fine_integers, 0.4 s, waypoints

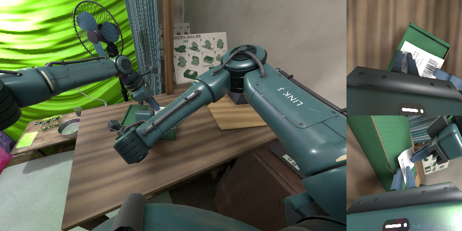R 476 -35 96, 84 -28 -47, 45 -14 88, 10. L 567 -63 91, -1 -50 -87, -100 6 -2, 12. Base. Head -14 41. Camera 109 -20 436, 73 -19 -66, -25 -97 0
47624,-3469,9623,17334,12656,7500,1014,56718,-6277,9108,18706,-19863,5155,1225,0,0,0,-2510,7217

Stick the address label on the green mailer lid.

45617,-3378,10978,17351,12684,7480,5014,56582,-6444,8706,18683,-19865,5032,1220,-1,2,-3,-2504,7215
